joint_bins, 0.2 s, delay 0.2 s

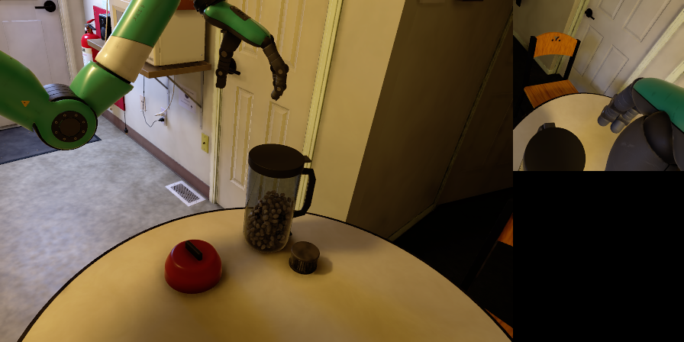R joints 8 41 103 -34 -113 37, 713 -186 1179, 8 -3 -100, 40 -91 6, 110, tips 21 -7 153, 30 122 155, 6 124 155. Camera 147 -730 1423, 65 57 -50, 70 -71 9

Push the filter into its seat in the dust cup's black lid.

149 125 121 158 147 121 196 128 134 129 128 124 129 128 125 128
